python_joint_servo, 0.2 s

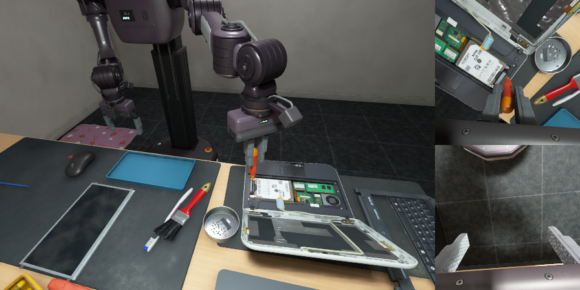R joints 14 -7 -37 91 11 -106 28, 442 32 770, 0 0 -100, 0 100 0, 110. L joints 76 24 8 12 27 -86 163, 656 537 898, 4 2 -100, 57 -82 1, 17. Torso joints 681. Camera 1023 550 1227, -75 -20 -63, -23 97 -4
right.servo_j([0.244, -0.122, -0.653, 1.588, 0.184, -1.858, 0.484])
right.gripper.move(0.110)
left.servo_j([1.324, 0.422, 0.134, 0.215, 0.464, -1.500, 2.846])
left.gripper.move(0.017)
torso.move(0.681)

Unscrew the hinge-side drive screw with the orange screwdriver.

right.servo_j([0.243, -0.121, -0.653, 1.590, 0.184, -1.859, 0.485])
left.servo_j([1.332, 0.424, 0.127, 0.215, 0.452, -1.510, 2.833])
left.gripper.move(0.000)
